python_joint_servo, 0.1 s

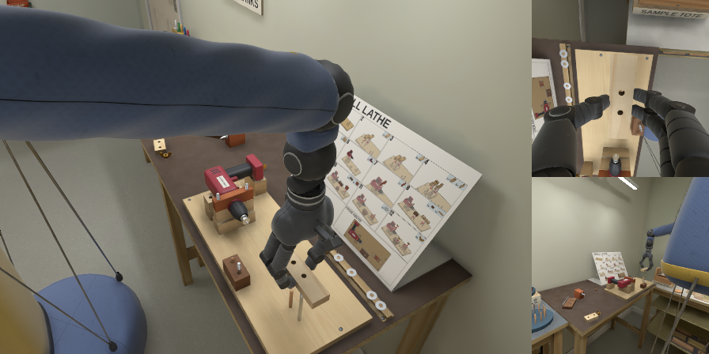R joints 90 87 -110 98 -70 -3 -77, 533 -756 173, 0 0 -100, -100 5 0, 31, tips 0 -27 176, 15 27 178, -15 27 178. Torso joints 938. Base. Camera 244 -1098 749, 42 66 -63, 85 -53 0
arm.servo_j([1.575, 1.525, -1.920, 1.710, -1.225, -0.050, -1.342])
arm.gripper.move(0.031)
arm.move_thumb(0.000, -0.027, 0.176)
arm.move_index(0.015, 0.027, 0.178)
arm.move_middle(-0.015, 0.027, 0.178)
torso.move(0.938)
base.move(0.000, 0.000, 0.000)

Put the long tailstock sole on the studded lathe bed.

arm.servo_j([1.557, 1.522, -1.926, 1.707, -1.199, -0.058, -1.343])
arm.gripper.move(0.017)
arm.move_thumb(0.000, -0.005, 0.168)
arm.move_index(0.015, 0.009, 0.172)
arm.move_middle(-0.015, 0.009, 0.172)
